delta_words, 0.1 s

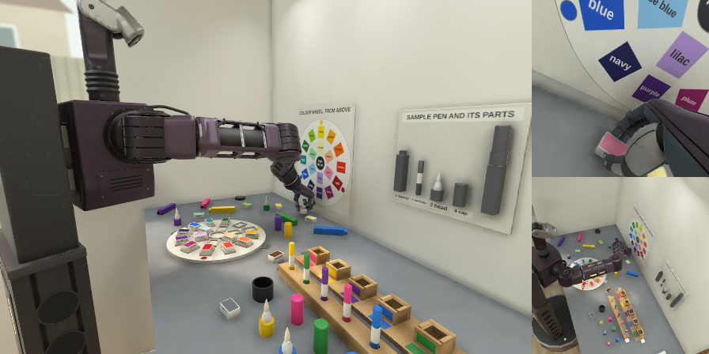R 140 319 992, -3 98 19, 98 0 19, 20, tips 13 23 104, 20 56 106, 6 55 106, -8 34 55, -18 33 49. Base. Camera 349, 0 19 98, 100 1 0

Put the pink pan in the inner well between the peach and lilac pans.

R left 13 up 24 near 12 ccw 6 close 16t501515496i499493498m500492497r500500499l500500499 B500500500
